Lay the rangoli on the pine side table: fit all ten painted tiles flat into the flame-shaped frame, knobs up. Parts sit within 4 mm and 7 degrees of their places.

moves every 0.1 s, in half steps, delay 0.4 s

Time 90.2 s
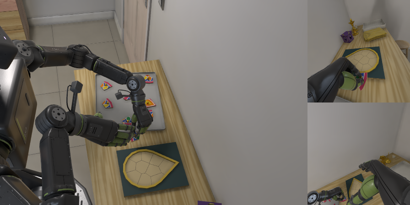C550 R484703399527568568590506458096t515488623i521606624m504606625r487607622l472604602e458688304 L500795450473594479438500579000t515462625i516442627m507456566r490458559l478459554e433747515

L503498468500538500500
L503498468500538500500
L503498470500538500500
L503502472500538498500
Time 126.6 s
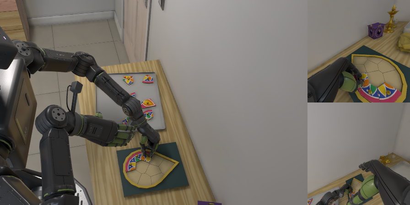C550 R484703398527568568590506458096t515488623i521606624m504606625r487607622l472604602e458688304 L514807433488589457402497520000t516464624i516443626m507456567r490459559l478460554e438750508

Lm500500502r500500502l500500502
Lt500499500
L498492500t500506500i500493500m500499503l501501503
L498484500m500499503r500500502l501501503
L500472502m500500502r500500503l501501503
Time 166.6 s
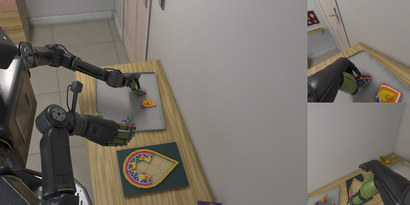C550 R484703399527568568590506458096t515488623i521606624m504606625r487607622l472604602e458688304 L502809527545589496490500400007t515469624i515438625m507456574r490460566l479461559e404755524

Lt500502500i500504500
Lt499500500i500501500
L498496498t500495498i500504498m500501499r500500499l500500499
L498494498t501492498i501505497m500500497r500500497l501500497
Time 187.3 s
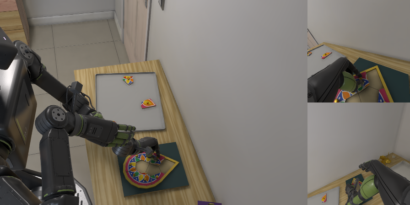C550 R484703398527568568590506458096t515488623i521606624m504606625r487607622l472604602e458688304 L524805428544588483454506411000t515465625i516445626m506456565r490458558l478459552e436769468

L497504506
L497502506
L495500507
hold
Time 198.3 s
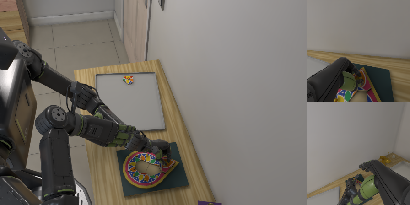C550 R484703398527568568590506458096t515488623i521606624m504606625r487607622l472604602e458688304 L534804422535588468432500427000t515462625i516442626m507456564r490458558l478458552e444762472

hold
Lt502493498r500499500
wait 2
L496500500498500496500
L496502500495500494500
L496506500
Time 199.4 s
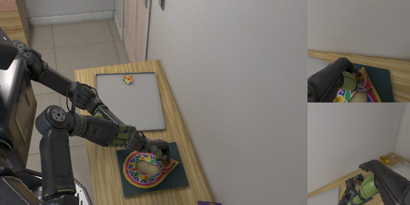C550 R484703398527568568590506458096t515488623i521606624m504606625r487607622l472604602e458688304 L534804422537587466432500427000t516463625i516442626m507456564r490458558l478458552e443763473

L498504502
hold
L498504502
hold
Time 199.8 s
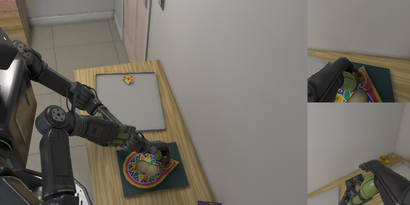C550 R484703398527568568590506458096t515488623i521606624m504606625r487607622l472604602e458688304 L534806422537587466432501427000t516463625i516442626m507456564r490458558l478458552e442764473

Lt499493498
hold
hold
L498496502
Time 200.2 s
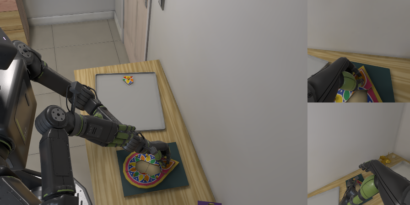C550 R484703398527568568590506458096t515488623i521606624m504606625r487607622l472604602e458688304 L534807422537586466432501427000t517463625i516442625m507456564r490458558l478458552e442764473

L498490502
L500486502
L500482502
hold
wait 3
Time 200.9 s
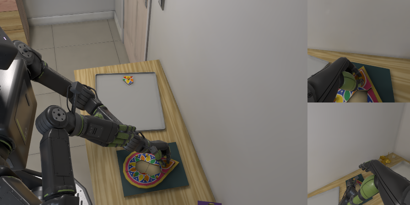C550 R484703398527568568590506458096t515488623i521606624m504606625r487607622l472604602e458688304 L534806422537587466432500427000t516463625i516442626m507456564r490458558l478458552e442764473

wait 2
L498498500502506504500
L498500500505512506500
L498504502504510504500
L496508502
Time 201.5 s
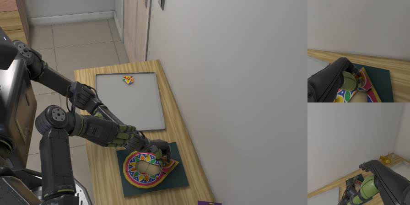C550 R484703398527568568590506458096t515488623i521606624m504606625r487607622l472604602e458688304 L534804422537587466432500427000t516463625i516442626m507456564r490458558l478458552e442763473

L496506502
L498504502
L500504502
L500504500
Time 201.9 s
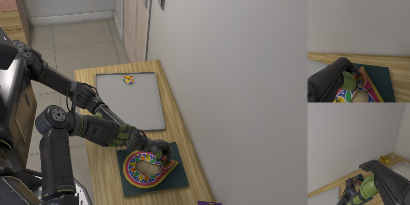C550 R484703398527568568590506458096t515488623i521606624m504606625r487607622l472604602e458688304 L534805422532588466427501431000t516463625i516442626m507456564r490458558l478458552e443763474

L498502500
L498500500
hold
hold
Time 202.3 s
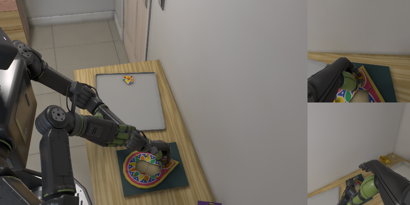C550 R484703398527568568590506458096t515488623i521606624m504606625r487607622l472604602e458688304 L534807422532589467427500431000t516463625i516442626m507456564r490458558l478458552e443763474

hold
Lt500496499i501504499
Lt500499500i500500501
Lt500502500i500498500
Lt500504500i499496500
hold
Li500498500
Lt500502500i500500499m500500502r500501501l500501501
hold
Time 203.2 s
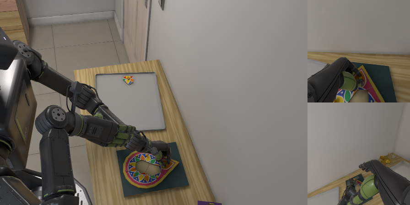C550 R484703398527568568590506458096t515488623i521606624m504606625r487607622l472604602e458688304 L534807422532588466427500431000t516464625i516441626m507456564r490458558l478458552e443763473

L498494502t500507500i500494500r500500502l501501503e506492503
L498486502i499494500m500500502r500500502l501501504
L496474504m500502505r501503504
L492462505498498500500m500503505r500503504l500500503
L483456512500494500500i500499500m500502504l500500502
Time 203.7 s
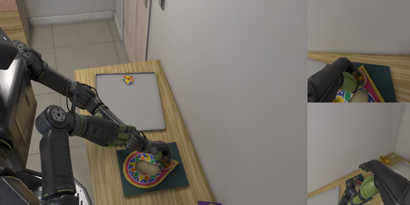C550 R484703398527568568590506458096t515488623i521606624m504606625r487607622l472604602e458688304 L534807422532588467427500431005t516467625i516439625m507456565r490458558l478459553e443763473

L468458523500490500500m499500502r500500502l500500502
L450468537500488502500m499499502
L433482549500488502500r500499501
L424492558500486500500r500499501l500500501e455518555
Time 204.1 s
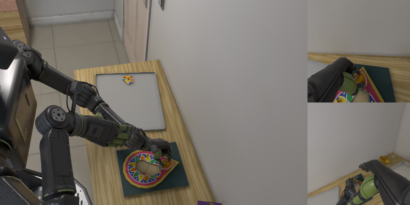C550 R484703398527568568590506458096t515488623i521606624m504606625r487607622l472604602e458688304 L533803423533588466428500431013t516474625i515433625m507458570r490461562l479460557e443762475

L416498561502484500500m500499501r500499501e450516560
L414498561502486502500m500499501r500499501
L414500563500486502500r500500501l501501501
L414500563500486500500m500499501
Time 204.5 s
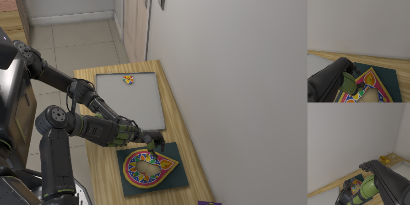C550 R484703398527568568590506458096t515488623i521606624m504606625r487607622l472604602e458688304 L523796430535589469434500425014t516474625i515432625m506458572r490461564l478460558e438765482

L414500563500486500500m500499501
L414500563502484502500e439496553
L414504561502484502500e439490555
L416508561500486502500
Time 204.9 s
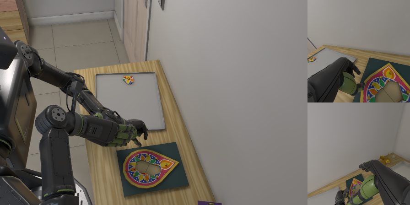C550 R484703398527568568590506458096t515488623i521606624m504606625r487607622l472604602e458688304 L505796444537589474443500418014t516474625i515432625m506457573r490460566l478460559e426768495

L416510561500486502500
L421512556500486502500
L429514552502486500500
L442516542502488500500e451474535
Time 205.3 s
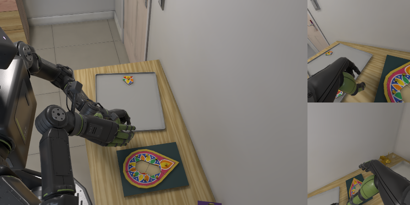C550 R484703398527568568590506458096t515488623i521606624m504606625r487607622l472604602e458688304 L487796458540589479452500412014t516474625i515432625m506456574r490460566l479461560e412767507

L455514533500492500500
L468512521500494502500
L481508512
L493504507500498500500
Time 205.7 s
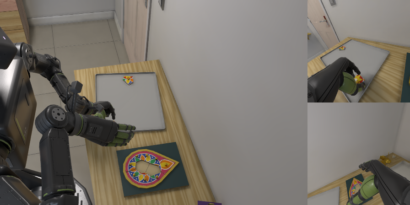C550 R484703399527568568590506458096t515488623i521606624m504606625r487607622l472604602e458688304 L470799470541590483462500408014t516474625i515432625m506456574r490460566l479461560e396763517

hold
hold
hold
hold
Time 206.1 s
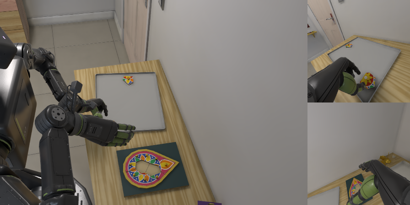C550 R484703399527568568590506458096t515488623i521606624m504606625r487607622l472604602e458688304 L463802476541590485466500406014t516474625i515432625m506456574r490460566l479461560e391759521

hold
hold
hold
L500498498
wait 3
L510508495t500497499i500501500
L519518490t500492498i501506499m500500499r500499498l500500498
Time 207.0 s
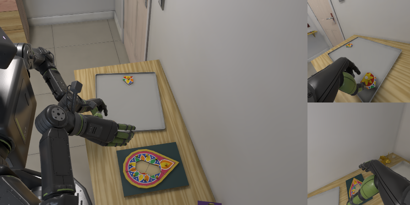C550 R484703399527568568590506458096t515488623i521606624m504606625r487607622l472604602e458688304 L463802476541590485467500406014t516474625i515432625m506456574r490460566l479461560e390759521

L525526487t500498500i500501500m500500501r500499500l500500499
L525528487t500496499i500504499m500500499r500500499l500500499
L517524492t499499501i499502501m500500501r500500501l500500501
L510516495t500497500
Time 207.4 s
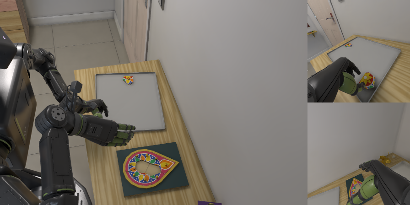C550 R484703399527568568590506458096t515488623i521606624m504606625r487607622l472604602e458688304 L464803475542590485467500406013t516473624i515432625m506456574r490460566l479461560e391760520

L504508498i500503501
Lt500496500i501506500
Li501507499
Lt500497500i501507499
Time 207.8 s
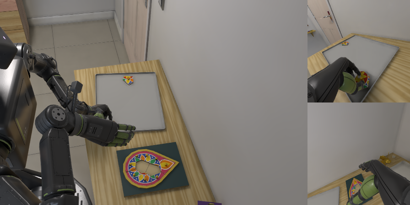C550 R484703399527568568590506458096t515488623i521606624m504606625r487607622l472604602e458688304 L469809473541590485467500406007t515468624i515436625m506457574r490460565l479461559e393764516

Lt500496500i501506500
Lt500497499i500503499m500500499
L498496500t501493497i501506497m500500497r500500497l500500498
Li501506497l501500497
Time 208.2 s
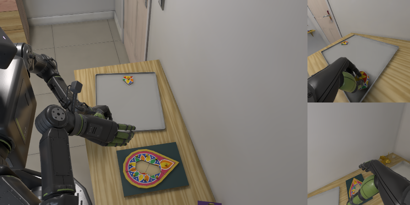C550 R484703399527568568590506458096t515488623i521606624m504606625r487607622l472604602e458688304 L469810473542590485467500406001t515465624i516442626m506457574r490460566l479461560e393764516

L498494500t500491498i501508498m500500497
L500492500m500500497r500500497l501499497
L500486500t500492499m500500497
L500480498t501493498m500500497r500500497l500500498
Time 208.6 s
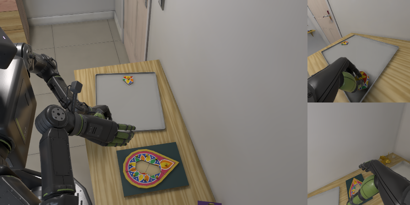C550 R484703399527568568590506458096t515488623i521606624m504606625r487607622l472604602e458688304 L469810473542590485467500406000t515464624i516443625m506456573r490459564l479461559e393764516

L498476498m500500497r500500497l500500498e511496505
L498476500
L500484500m500500497r499499498l500499498
L500492500
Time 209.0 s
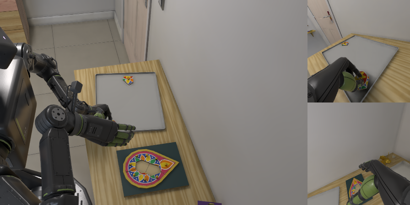C550 R484703399527568568590506458096t515488623i521606624m504606625r487607622l472604602e458688304 L469808473541590485467500406000t515463625i516443626m506456569r490460561l479460555e394764516

hold
hold
L500494498500504500500m500499499r500499499l500499499
L504486496500510500500
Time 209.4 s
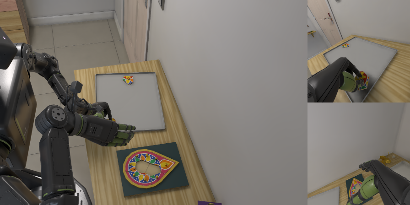C550 R484703399527568568590506458096t515488623i521606624m504606625r487607622l472604602e458688304 L469804473541590485466500406000t515464624i516444626m506456566r490459558l479460553e395763517

L509478489500520500500
L512472485500530500500
L518470478500536500500
L523470473500538500500
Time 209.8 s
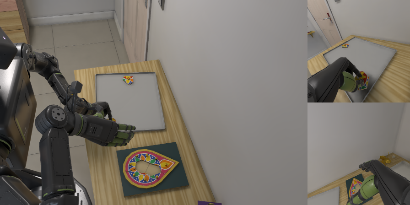C550 R484703399527568568590506458096t515488623i521606624m504606625r487607622l472604602e458688304 L469803473541590484464500407000t515464624i516444626m506456565r490458558l478459552e395763517

L525476471500538500500
L525482469500538498500e522474518
L525490469500538498500
L527496469500540500500
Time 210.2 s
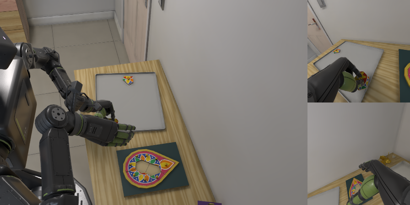C550 R484703399527568568590506458096t515488623i521606624m504606625r487607622l472604602e458688304 L473798469536590476444500417000t515464624i516444626m506455564r490458557l478459552e397759522

L527498469500540500500
L525496467500538500500
L525498467500538500500
L527498467500538500500
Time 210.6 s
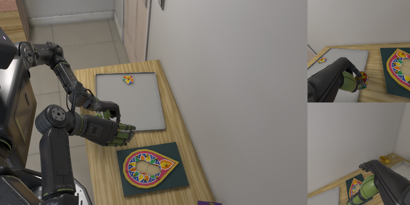C550 R484703399527568568590506458096t515488623i521606624m504606625r487607622l472604602e458688304 L478795461528590466423500436000t515464624i516444626m506455564r490458557l478459552e401754525

L527498467498538500500
L527496467498538500500
L527496467500538498500
L525498467500540498500t502492498e542480498
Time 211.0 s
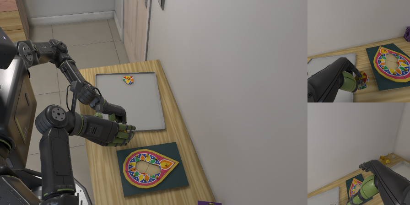C550 R484703399527568568590506458096t515488623i521606624m504606625r487607622l472604602e458688304 L484795454517590460408500462000t515464624i516444626m506455564r490458557l478459552e406751526

L525498467500540500500
L527496467500538500500
L527498465500538500500
L527498465500538500500
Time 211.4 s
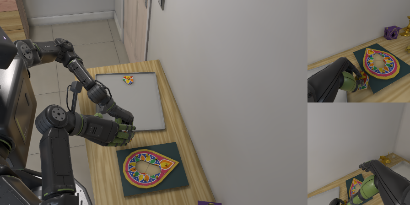C550 R484703399527568568590506458096t515488623i521606624m504606625r487607622l472604602e458688304 L489795447505590456400501490000t515464624i516444626m506455564r490458557l478459552e413748526

L525498465500538500500
L525496465500540500500
L527496465500540500500
L527496465500538500500
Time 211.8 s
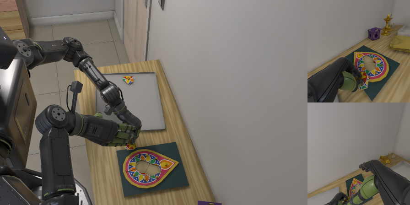C550 R484703399527568568590506458096t515488623i521606624m504606625r487607622l472604602e458688304 L495795439492590457402500519000t516464625i516444626m506455564r490458557l478459552e424744524

L525498465500538500500
L525500465500538500500
L523502465500538498500
L521508468498538498500
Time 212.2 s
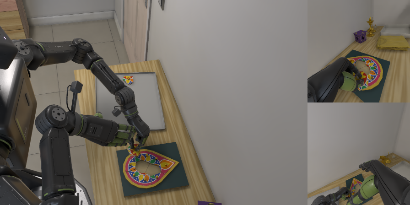C550 R484703399527568568590506458096t515488623i521606624m504606625r487607622l472604602e458688304 L501795432479590461412500547000t516464625i516444626m506455564r490458557l478459552e436740518

L517518474500532500500
L514524478500526500500
L508526485500520498500
L503526492500512498500
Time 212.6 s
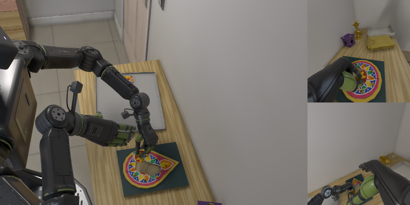C550 R484703398527568568590506458096t515488623i521606624m504606625r487607622l472604602e458688304 L506796425469590468428500570000t516464625i516444626m506455564r490458557l478459552e446741507

L500520496500506500500
L500514498
hold
L498500502
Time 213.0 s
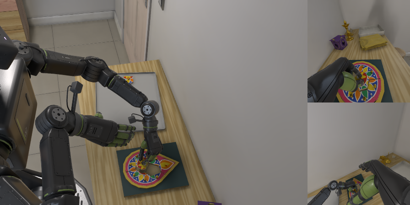C550 R484703398527568568590506458096t515488623i521606624m504606625r487607622l472604602e458688304 L509801421464590474442501582000t516464625i516444626m506455564r490458557l478459552e452744495

hold
hold
hold
L498498500
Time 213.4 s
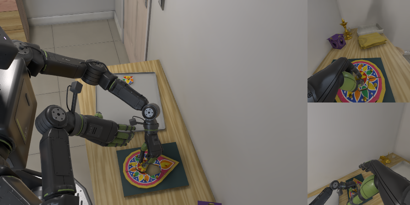C550 R484703398527568568590506458096t515488623i521606624m504606625r487607622l472604602e458688304 L509804420463589474444501583000t516464625i516444626m506455564r490458557l478459552e452745492

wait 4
L498498500498502498500
L498500500496504496500
hold
hold
L498498500
hold
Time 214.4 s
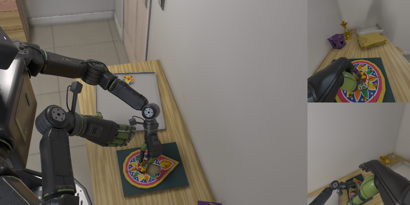C550 R484703398527568568590506458096t515488623i521606624m504606625r487607622l472604602e458688304 L509804420464589474444502583000t516464625i516444626m506455564r490458557l478459552e452745492

hold
L498498500
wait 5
L496496502
hold
hold
hold
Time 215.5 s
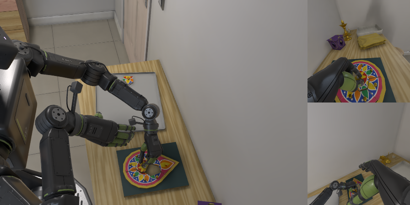C550 R484703398527568568590506458096t515488623i521606624m504606625r487607622l472604602e458688304 L509805420464589473445503583000t516464625i516444626m506455564r490458557l478459552e452746492

L498498500500502500500
hold
L500502500
L498506502
L498508502
